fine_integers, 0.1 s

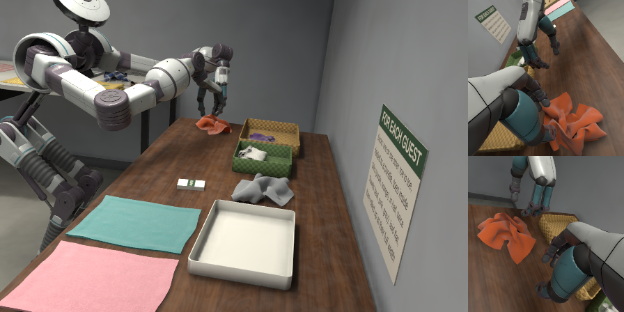R 748 14 928, 0 -1 -100, 72 69 0, 40, tips 21 28 153, 30 88 155, 6 88 154. L 755 211 934, 0 0 -100, -33 94 0, 40, tips 21 -28 153, 30 -88 154, 6 -88 154. Base. Camera 1087 -1868 1402, -10 94 -33, 99 14 9
74793,1414,92798,12333,28841,-101,4040,2125,2752,15300,3000,8841,15475,594,8824,15423,75531,21102,93422,-5270,30944,-8,3988,2122,-2788,15333,2990,-8789,15447,594,-8844,15436,0,0,0

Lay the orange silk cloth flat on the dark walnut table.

74160,733,92156,12676,28739,-78,4044,2133,2689,15312,3002,8819,15446,593,8775,15422,73721,20274,92725,-4461,31105,-73,4015,2136,-2802,15342,2994,-8816,15447,591,-8799,15439,21,-11,3
